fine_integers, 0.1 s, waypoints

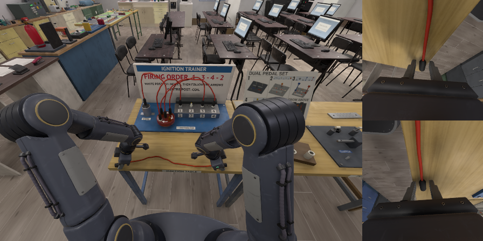R 405 -167 818, 7 -46 -88, 99 14 1, 35. L 369 344 815, -16 44 -88, -94 -34 0, 34. Base. Head 5 45. Camera 54 8 1469, 70 6 -71, 8 -100 0
40516,-16693,81767,17903,20669,-4408,3512,36875,34426,81535,-22914,16135,5753,3418,0,0,0,835,7843

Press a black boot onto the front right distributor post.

40530,-16683,81813,17999,20692,-4404,12,36813,34423,81514,-22871,16189,5744,21,-10,-18,2,1003,7843
